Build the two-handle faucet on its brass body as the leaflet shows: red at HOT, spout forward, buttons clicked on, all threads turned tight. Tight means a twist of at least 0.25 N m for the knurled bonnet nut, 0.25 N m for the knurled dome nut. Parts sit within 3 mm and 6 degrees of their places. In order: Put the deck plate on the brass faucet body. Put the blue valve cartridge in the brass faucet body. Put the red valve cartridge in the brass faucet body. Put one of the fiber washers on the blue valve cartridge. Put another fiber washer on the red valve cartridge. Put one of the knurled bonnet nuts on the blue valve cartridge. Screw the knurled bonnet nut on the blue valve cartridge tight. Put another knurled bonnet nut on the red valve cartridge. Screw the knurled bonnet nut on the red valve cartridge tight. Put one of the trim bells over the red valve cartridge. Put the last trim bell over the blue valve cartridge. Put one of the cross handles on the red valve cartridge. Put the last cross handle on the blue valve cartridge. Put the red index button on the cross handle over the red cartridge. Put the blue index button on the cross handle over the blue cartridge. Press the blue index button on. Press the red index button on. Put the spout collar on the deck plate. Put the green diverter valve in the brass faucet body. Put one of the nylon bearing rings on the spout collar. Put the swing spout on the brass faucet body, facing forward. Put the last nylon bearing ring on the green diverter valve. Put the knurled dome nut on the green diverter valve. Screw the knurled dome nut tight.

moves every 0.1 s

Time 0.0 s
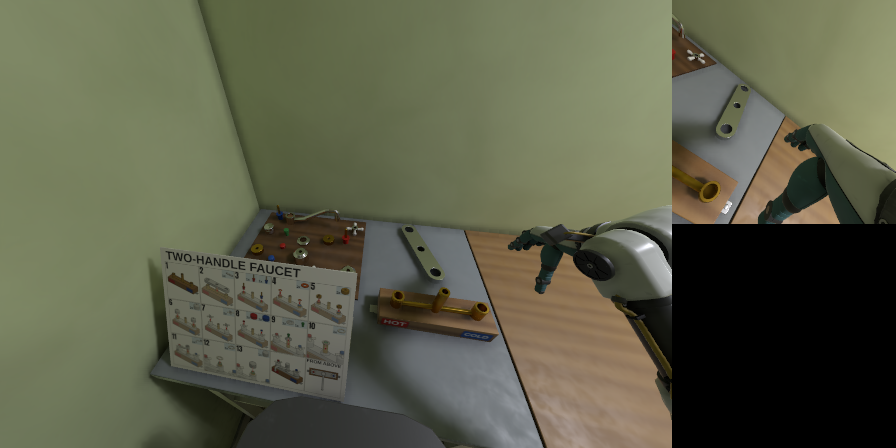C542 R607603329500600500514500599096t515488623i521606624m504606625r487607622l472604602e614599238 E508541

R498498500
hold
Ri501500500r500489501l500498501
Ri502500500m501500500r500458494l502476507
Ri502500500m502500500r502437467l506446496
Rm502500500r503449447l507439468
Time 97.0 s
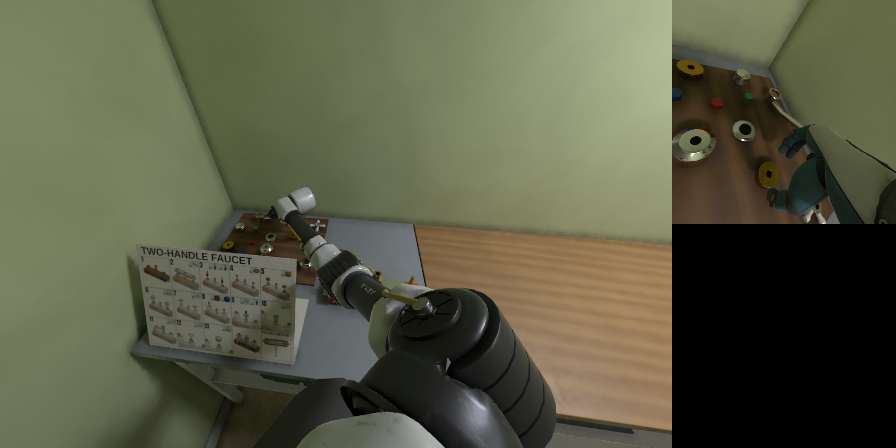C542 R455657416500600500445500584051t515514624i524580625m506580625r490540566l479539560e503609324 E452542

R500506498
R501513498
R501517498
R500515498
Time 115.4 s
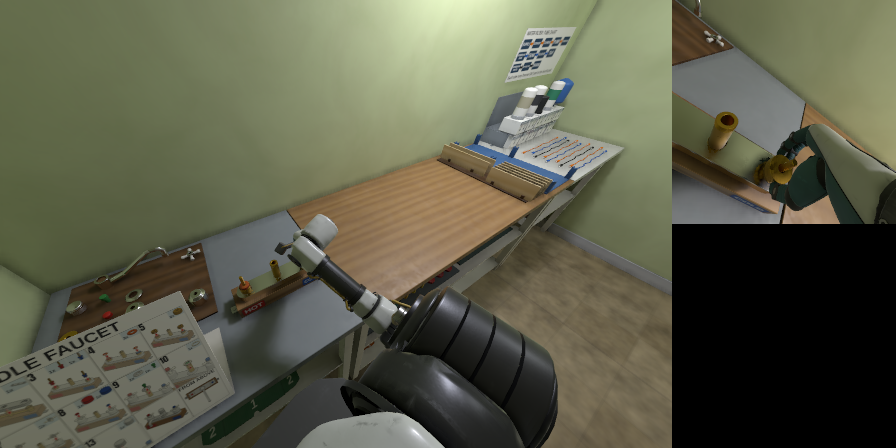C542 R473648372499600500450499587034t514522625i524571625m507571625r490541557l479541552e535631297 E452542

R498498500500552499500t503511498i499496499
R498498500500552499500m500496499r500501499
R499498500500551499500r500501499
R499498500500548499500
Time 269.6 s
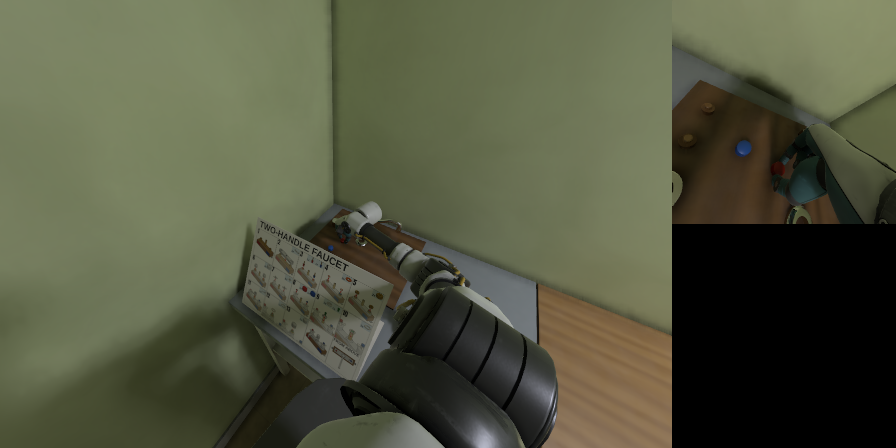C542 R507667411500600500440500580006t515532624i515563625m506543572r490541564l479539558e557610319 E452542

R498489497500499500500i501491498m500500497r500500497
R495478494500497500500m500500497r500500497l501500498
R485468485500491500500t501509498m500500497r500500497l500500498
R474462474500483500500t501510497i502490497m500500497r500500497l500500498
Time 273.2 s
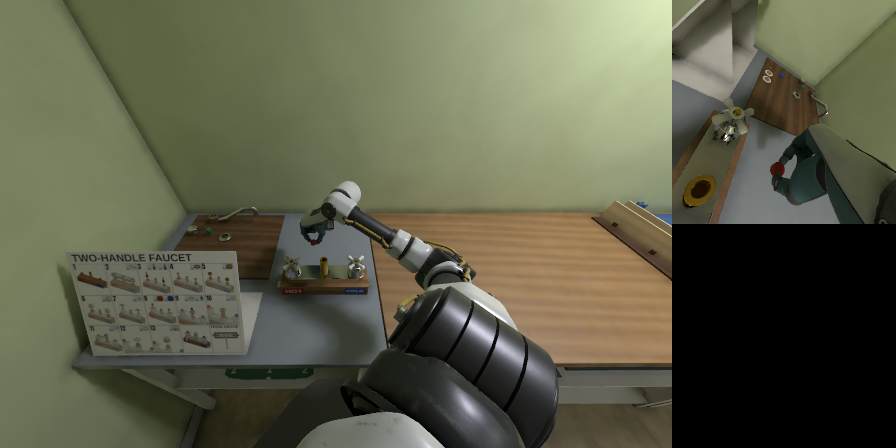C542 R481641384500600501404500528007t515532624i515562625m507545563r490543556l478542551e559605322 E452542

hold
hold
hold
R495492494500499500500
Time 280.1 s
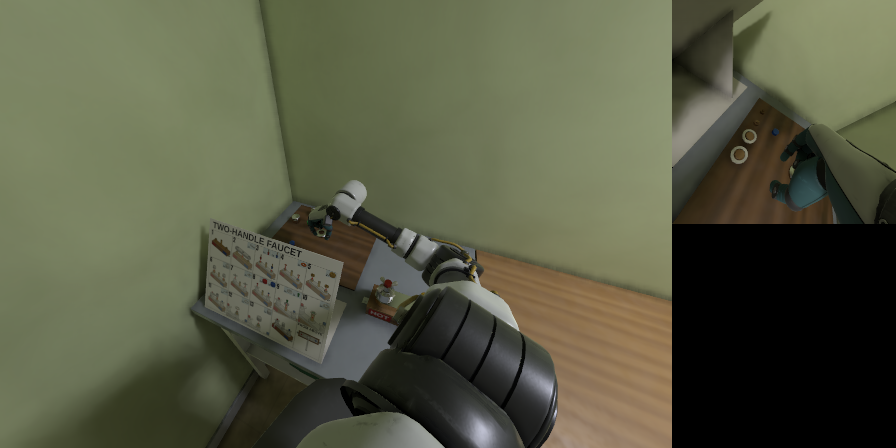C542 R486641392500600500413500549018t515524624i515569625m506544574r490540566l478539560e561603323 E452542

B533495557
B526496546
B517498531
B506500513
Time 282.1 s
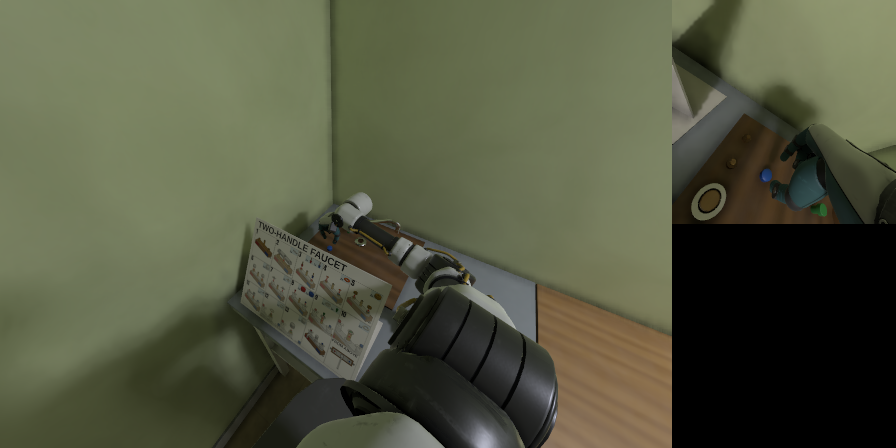C542 R494655400500600499421500561018t515524624i515569625m506544574r490540566l478539560e559608320 E452542

hold
hold
R499498499
hold
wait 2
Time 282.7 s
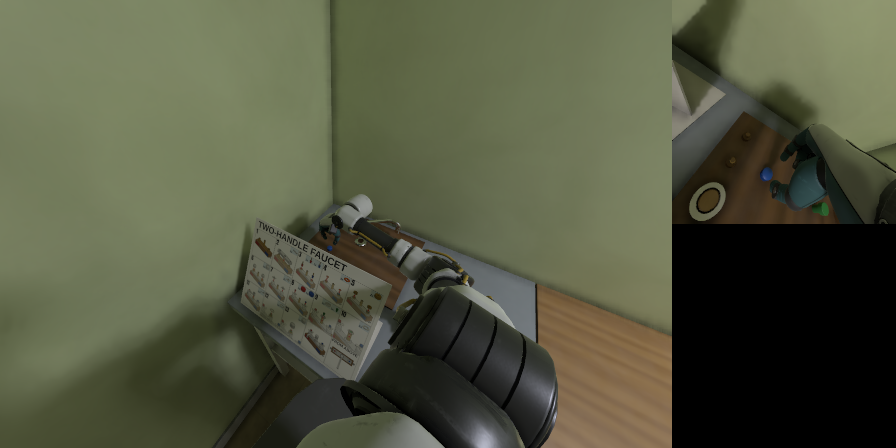C542 R494657400500600500421500562018t515524624i515569625m506544574r490540566l478539560e558608320 E452542

R499506499
R499514499
R499518499
R499516499
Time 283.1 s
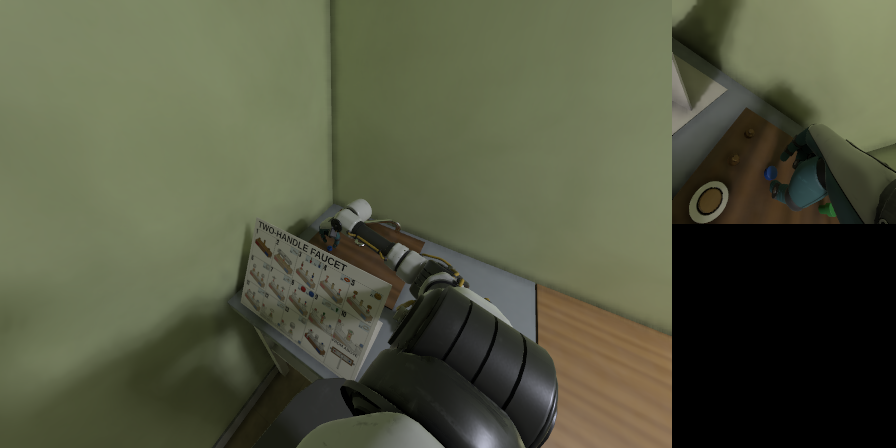C542 R494663400500600500421500562018t515524624i515569625m506544574r490540566l478539560e556611318 E452542

R499514498
R499509499t500504500i499495500
R499504499
R500500499t500504500i500495500
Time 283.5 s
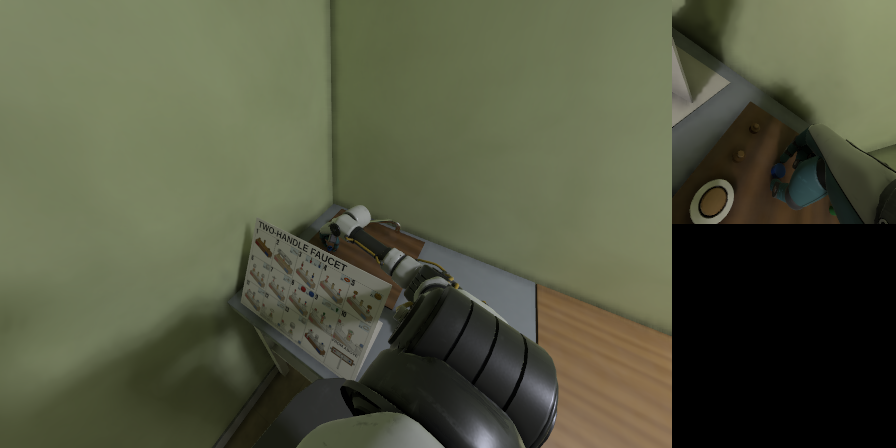C542 R493668400500600500421500562014t515526624i515566626m506544574r490540566l478539560e553614317 E452542

Rt500504500i501495500
hold
Rt500503501i500497500
Rt500499500
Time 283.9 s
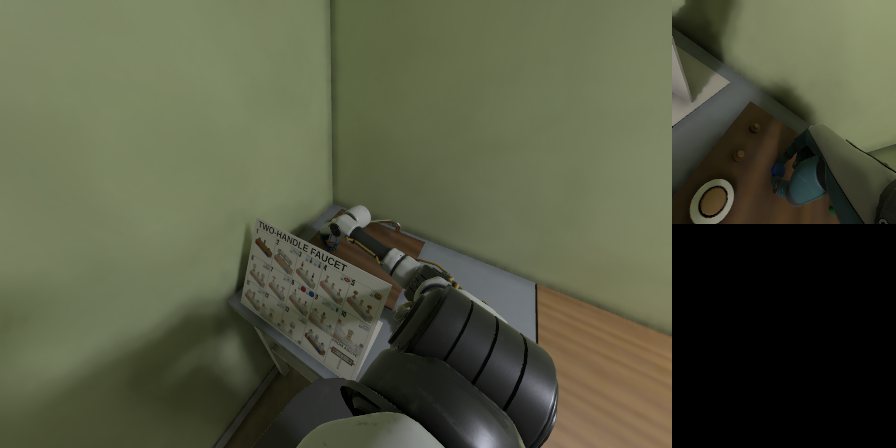C542 R494667400500600500421500562009t515529625i515563626m506544574r490540566l479539560e553613317 E452542

Rt501504499i501493498m500500499r500500499l500500499
R500498499t501508497i502489496m500500497r500500497l501500497
R500490499t501511497i502489496
R498480497500498500500i501491497m500500497r500500497l501501497
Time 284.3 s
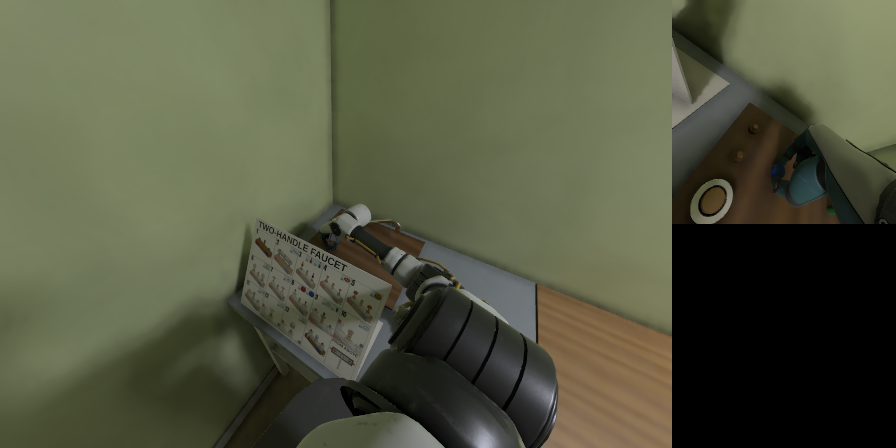C542 R494665400500600500421500561008t515529624i516560625m506544571r490540563l479539557e554613317 E452542

R495469493500493500500t501512497m500500497r500500497l501501497
R491461488500487500500m500500497
R487455482500480500500i501491498m500500497r500500497l500500498
R485455478500476500500t501511497m500500497l500500498
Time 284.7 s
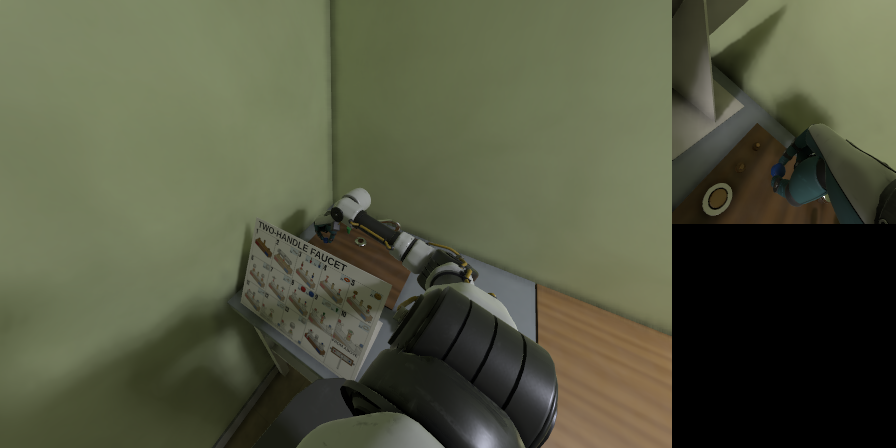C542 R489649394500600501409500542007t515530624i515561625m506544568r490540560l479540554e560605322 E452542

R483456476500473500500i502490497m500500497r500501497l500500498
R482459475499472500500
R482465477499474500500t501510497m500500497r500501498l500501498
R485473480500477500500
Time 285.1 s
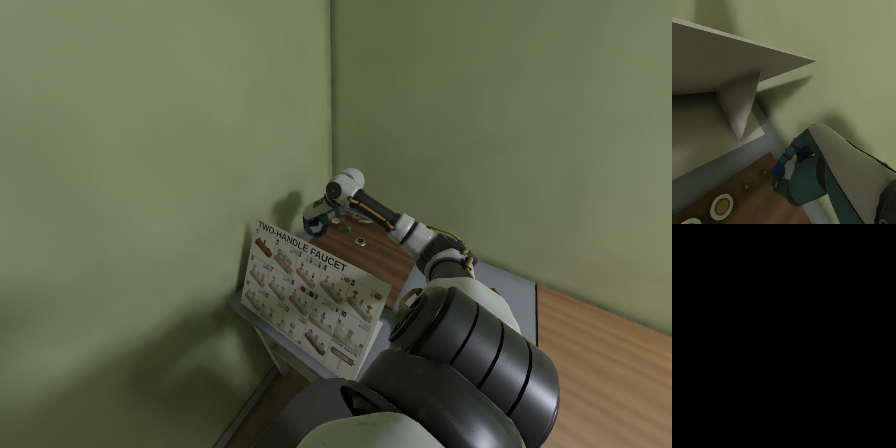C542 R482633385500600501400500504007t515530624i516561625m506544564r490541557l479540552e559598327 E452542

R489483485500483500500
R493492490499489500500m500501499r499501499l500501499
R496497495499494501500
hold
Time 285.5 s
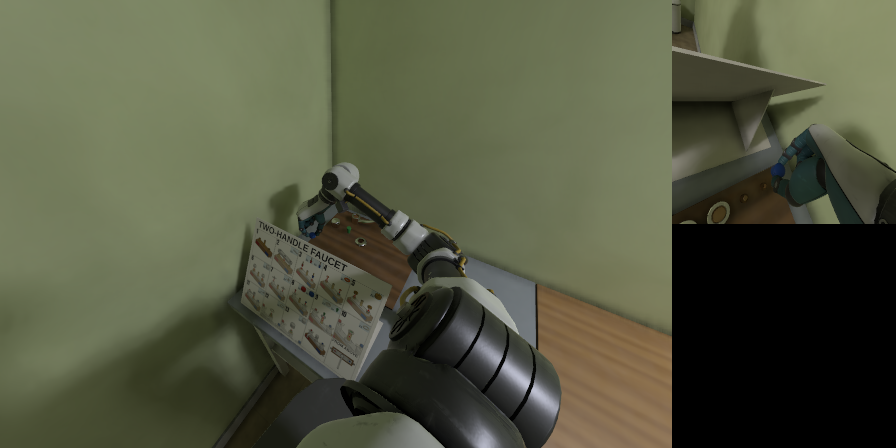C542 R480630381500600500401500489008t515530624i516561625m506545563r490542556l478542551e555599329 E452542

hold
hold
B499501496
B497503485
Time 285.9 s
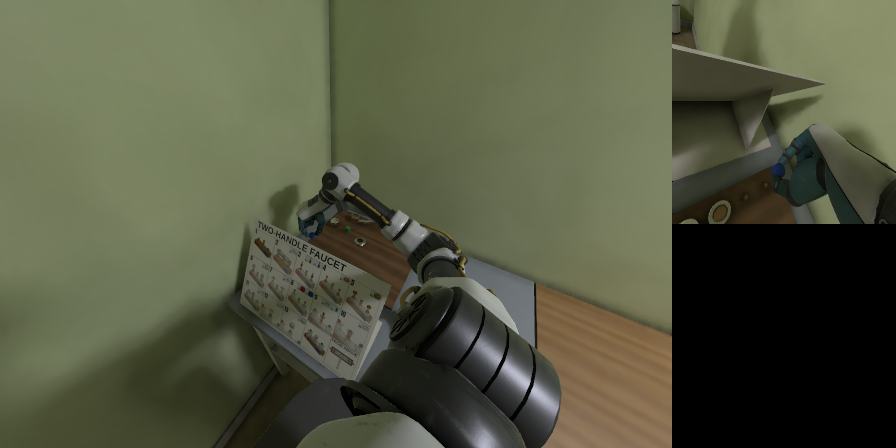C542 R480630381500600500401500489008t515530624i516561625m506545563r490542556l478542551e555599329 E452542

B494507469
B491511453
B489513442
B488515435
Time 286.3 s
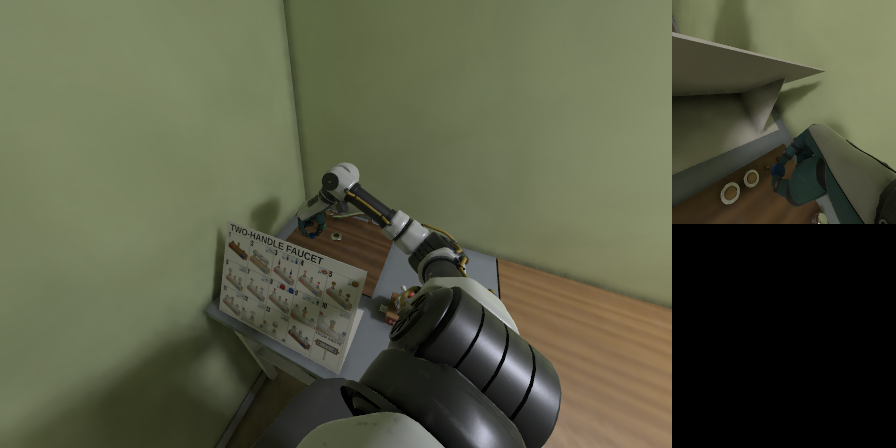C542 R480630381500600500401500489008t515530624i516561625m506545563r490542556l478542551e556599328 E452542

R500498498 B488515433
B488515434
B489513441
B491511453
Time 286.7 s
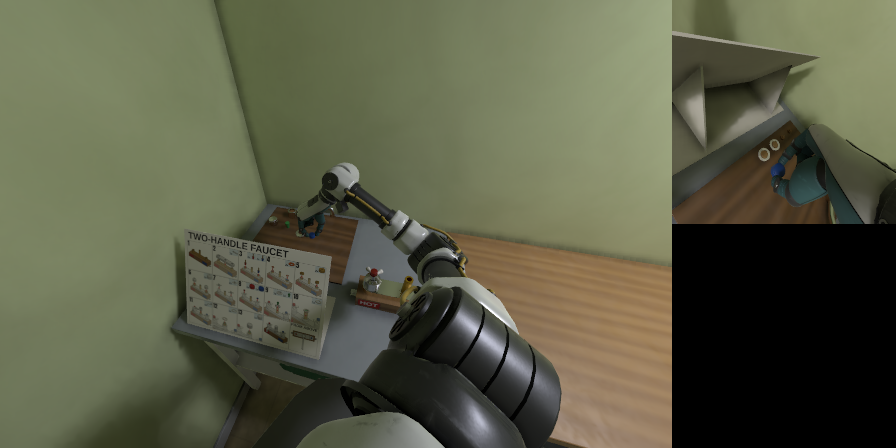C542 R480630382499600500401499489008t515530624i516561625m506545563r490542556l478542551e553599331 E452542

B494508466
R498500501500500499500 B497504482
R498500501 B499501492
B497500487
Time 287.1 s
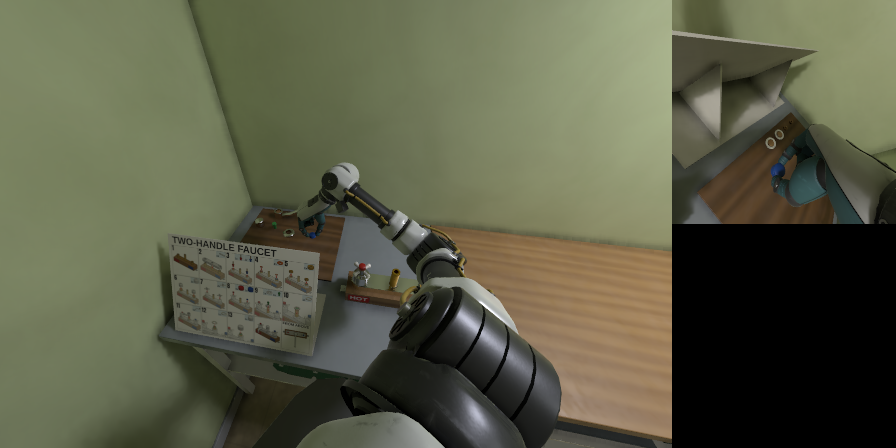C542 R480630382500600500401500489008t515530624i516561625m506545563r490542556l478542551e555600330 E452542

B495500474
B492501460
B489502449
B487503441
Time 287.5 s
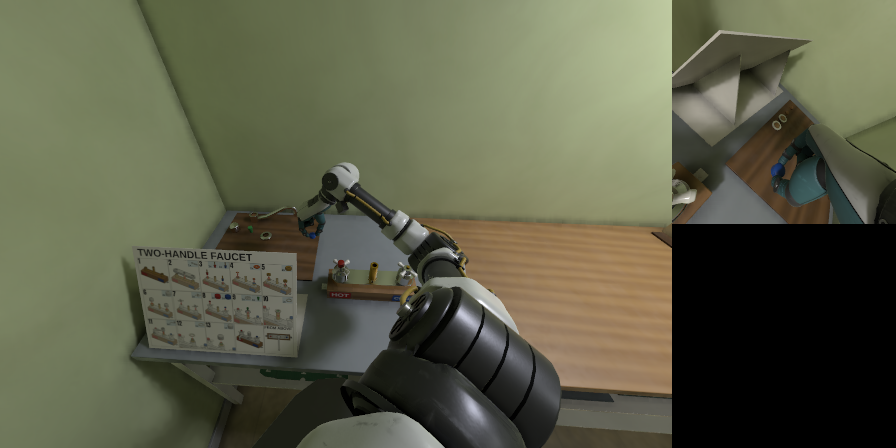C542 R480630381500600500401500489008t515530624i516561625m506545563r490542556l478542551e553599330 E452542

B486503432
B486503428
B486503426
B486503428
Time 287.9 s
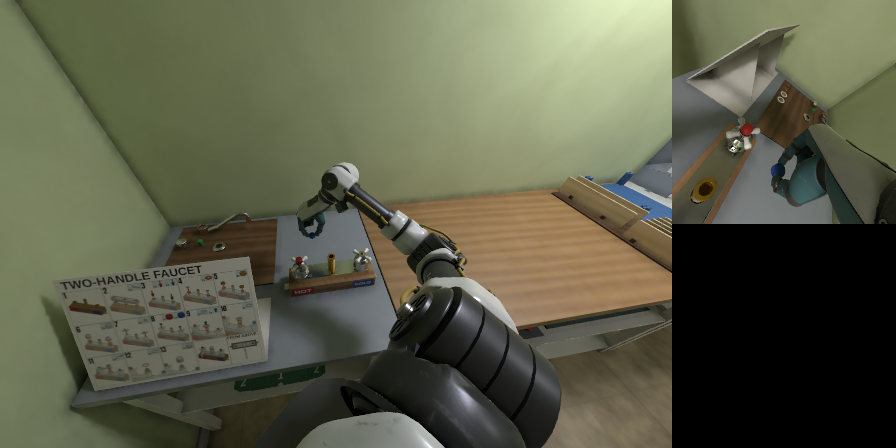C542 R480630381500600500401500489008t515530624i516561625m506545563r490542556l478542551e551600331 E452542

B486503430
B487503435
B489503443
B491502454
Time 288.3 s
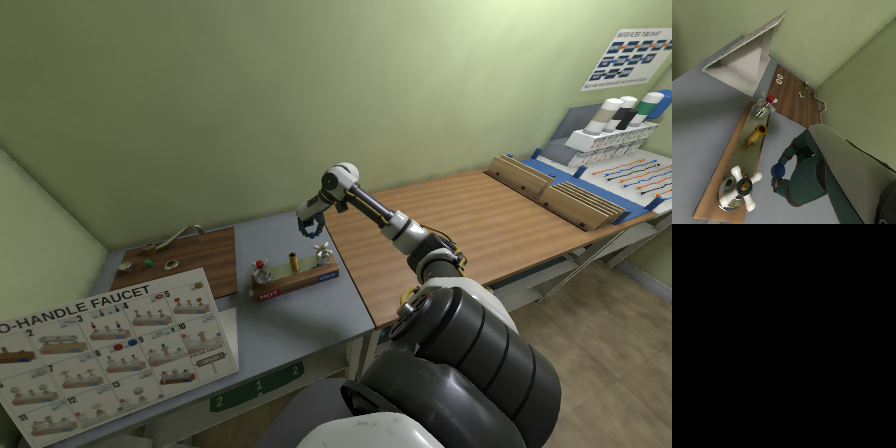C542 R480630381500600500401500489008t515530624i516561625m506545563r490542556l478542551e552600331 E452542

B493501466
B495501478
hold
hold
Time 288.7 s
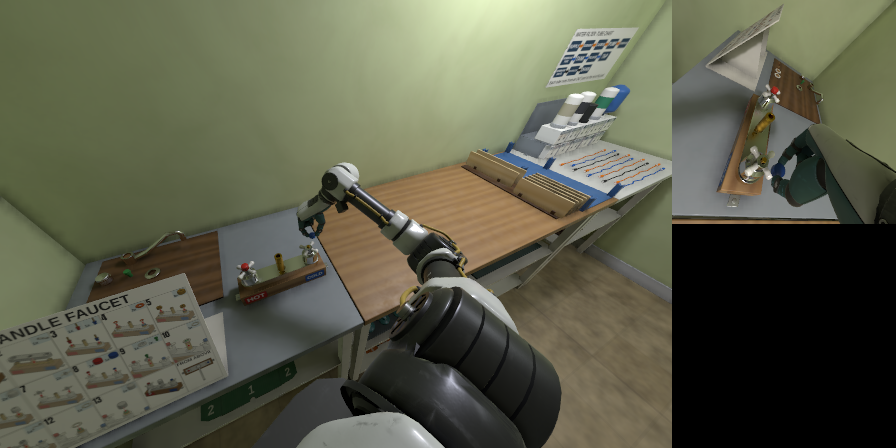C542 R480630382500600500401500489008t515530624i516561625m506545563r490542556l478542551e555599329 E452542

hold
hold
hold
hold
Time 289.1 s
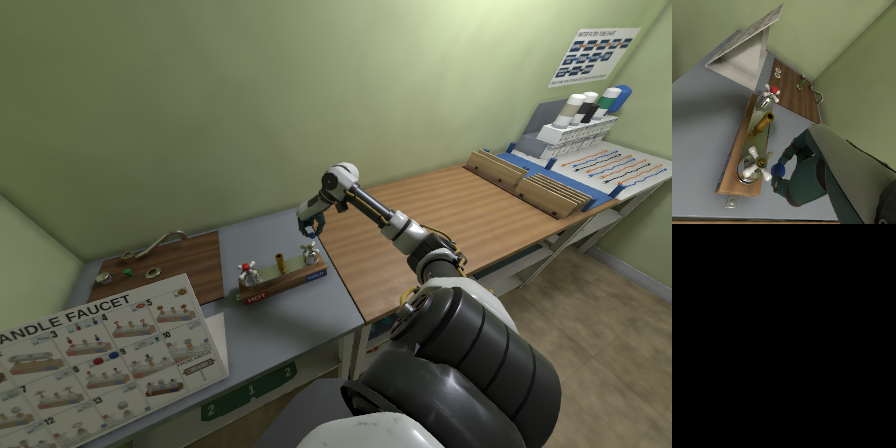C542 R480630381500600500401500489008t515530624i516561625m506545563r490542556l478542551e555599329 E452542

R499497495500496500500
R497498492500492500500t502511497i501490497r500501499
R495501489500488500500
R494504487500486500500
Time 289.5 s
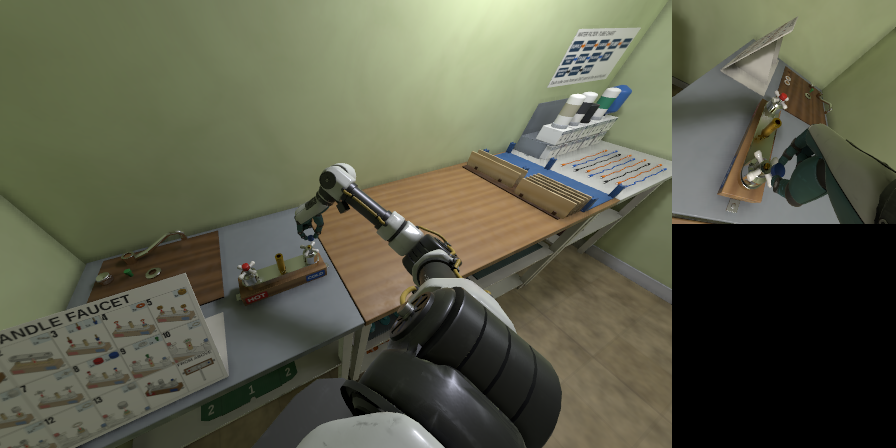C542 R479631378500600500403500475008t516530624i516561625m506545563r490543556l478542551e553601329 E452542

R495506489500489500500
R498506493500493500500
R499503496
R500500498500499500500
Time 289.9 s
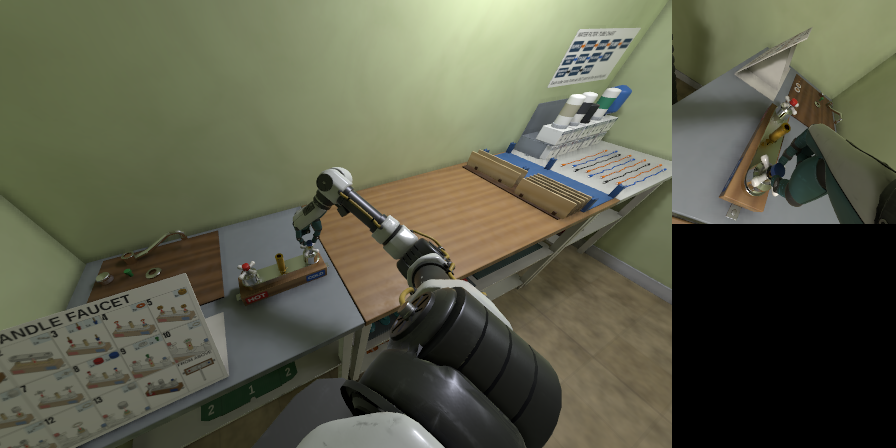C542 R478633376500600500406500467008t516530624i516561625m506545563r490543556l478542551e550603328 E452542

R500498499
hold
hold
hold
R499500499
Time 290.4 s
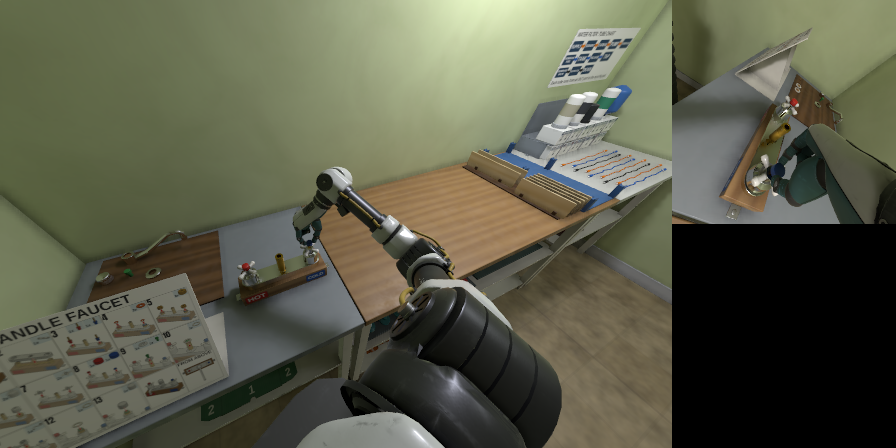C542 R478633376500600500406500466008t516530624i516561625m506545563r490543556l478542551e550603328 E452542

R498501499
R499503499
R500504499
R500504499
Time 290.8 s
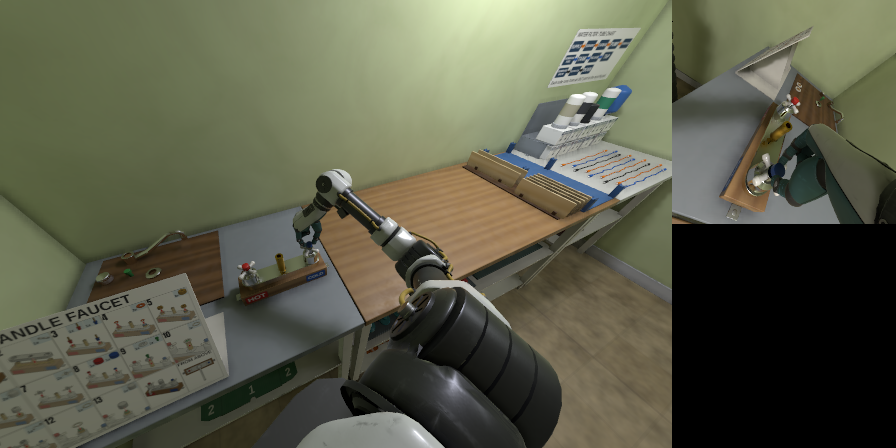C542 R477635376500600500406500466008t516530624i516561625m506545563r490543556l478542551e549604328 E452542

R499503499
hold
hold
R500499499
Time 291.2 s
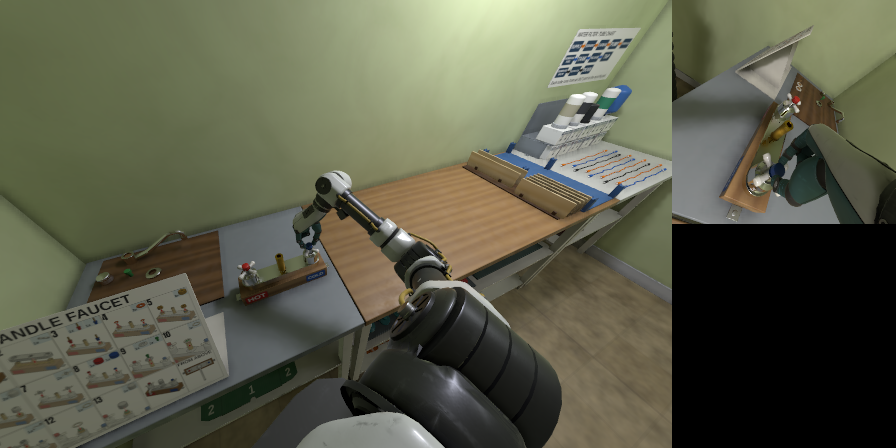C542 R477636376500600500406500466008t516530624i516561625m506545563r490543556l478542551e548605328 E452542

hold
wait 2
R500498499t500505499i501495499
Rt499500500i500499500
Rt500498500i500502500
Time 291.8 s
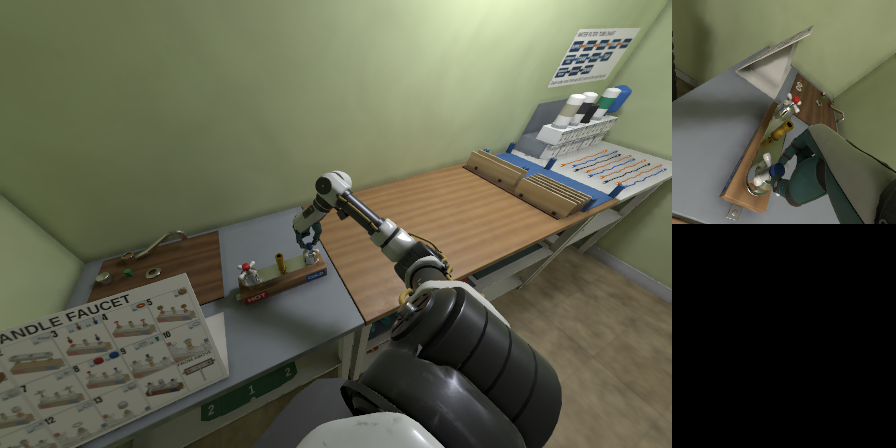C542 R477637376500600500406500466009t516530624i516562626m506545563r490543556l478542551e548605328 E452542

Rt500496500i499504500
hold
Ri500503500m500500501r500500501
Ri500502499m500501504r500499502l500499501
